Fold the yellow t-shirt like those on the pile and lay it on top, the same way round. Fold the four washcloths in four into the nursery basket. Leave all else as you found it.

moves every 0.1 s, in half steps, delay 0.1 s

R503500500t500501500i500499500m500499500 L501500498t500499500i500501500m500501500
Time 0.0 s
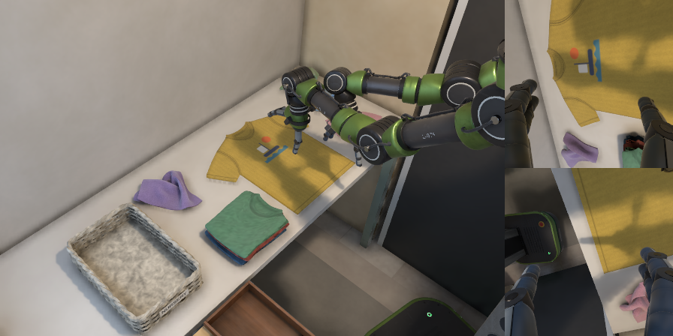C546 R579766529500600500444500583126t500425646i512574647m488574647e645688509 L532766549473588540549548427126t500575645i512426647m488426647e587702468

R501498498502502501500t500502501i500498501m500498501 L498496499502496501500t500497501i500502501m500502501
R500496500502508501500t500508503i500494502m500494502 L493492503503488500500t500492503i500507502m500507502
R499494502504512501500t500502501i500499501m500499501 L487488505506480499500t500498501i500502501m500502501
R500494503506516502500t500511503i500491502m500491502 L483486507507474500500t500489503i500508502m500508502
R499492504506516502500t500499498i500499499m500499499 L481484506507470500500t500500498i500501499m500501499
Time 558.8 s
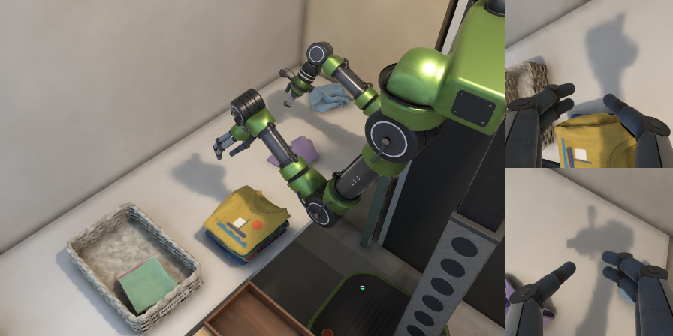C546 R538771601472585545535465587034t500474646i512525647m488525647e623744539 L486760516448585504574543551037t500527646i512474647m488473647e557745453

R473540427470524494500 L531506473512460472500
R476538427470524494500 L533504477511462471500
R477538428471522492500t500499500 L535504481511466471500
R480536427472522490500 L536502484508468471500
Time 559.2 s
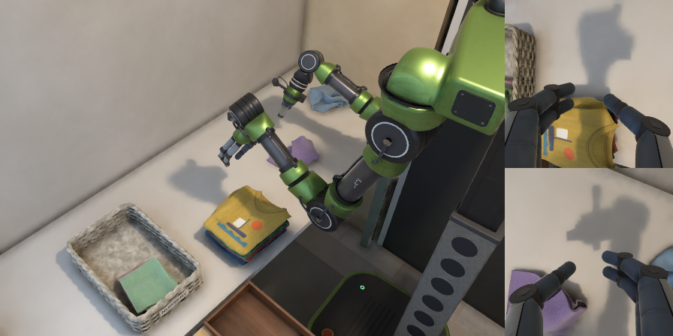C546 R534777590480592534545477586034t500474646i512525647m488525647e621743537 L490761512461592499567529569037t500527646i512474647m488473647e558746450

R482536429472520490500 L539502486508470471500
R482532429474520489500 L538502488507470473500
R485530431475520490500 L540502489507472473500
R487528432475518490500 L537500492506474475500
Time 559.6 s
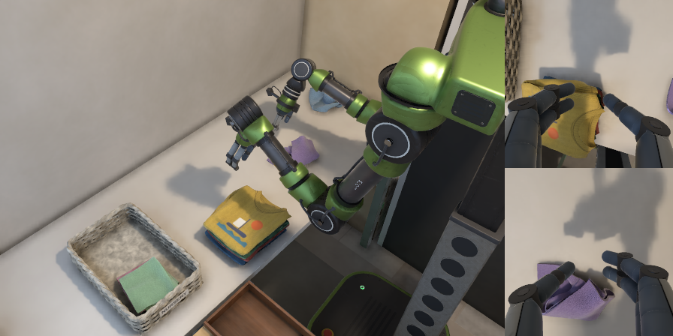C546 R531783579488597523554487583035t500473646i512525647m488525647e618743536 L496761510475597498558516580037t500527646i512474647m488473647e558746449

R489526436477518491500 L536498494506476475500
R489524439480516491500 L537498496504478476500
R491520443480516491500 L535498495503480478500
R492518448482514490500 L534498497502484480500
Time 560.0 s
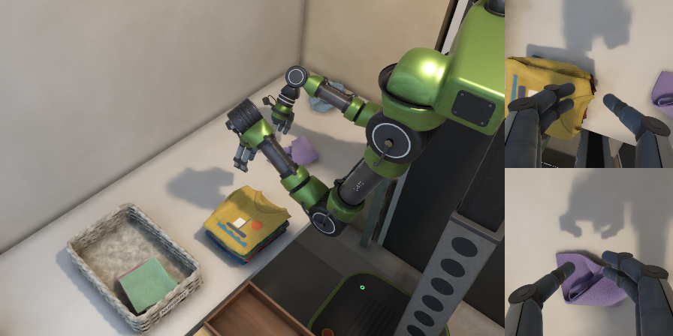C546 R529787569496599511561494579035t500473646i512525647m488525647e617743535 L502761509488599499548507588037t500527646i512474647m488473647e559747447

R495514452484512491500 L531496497502486480500
R497510466489508495500
L514498498501494491500
hold
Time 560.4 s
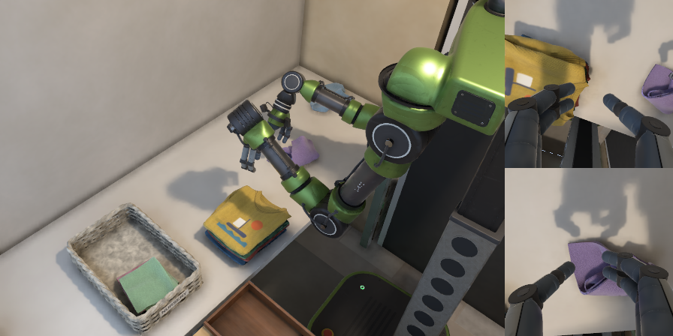C546 R528789561501600503566497575035t500473646i512525647m488525647e615742534 L507761509499600500541501591037t500527646i512474647m488473647e560747447

R501502496
hold
hold
R501510498i500501500m500501500
R503520500
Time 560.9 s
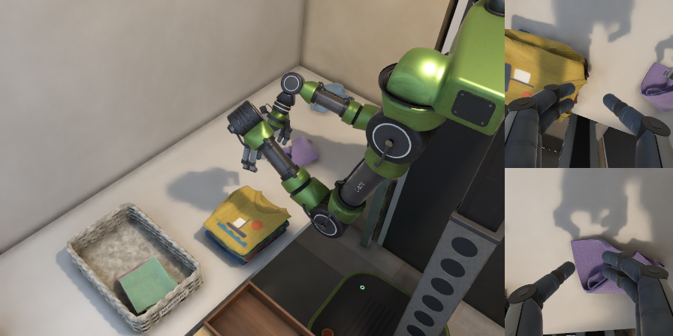C546 R527790560501600502567498574035t500473646i512525647m488525647e615742533 L507761509500600500540500592037t500527646i512474647m488473647e560747447

R504536498
R504548498
R504552498501500498500
R503550500
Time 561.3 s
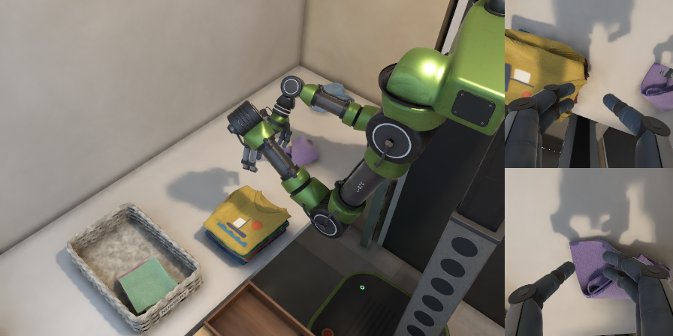C546 R528794560501600502567498574036t500473646i512526647m488526647e616742533 L507761509500600500540500592037t500527646i512474647m488473647e560747447

R503540500
R503532500
R501526498
R501522498
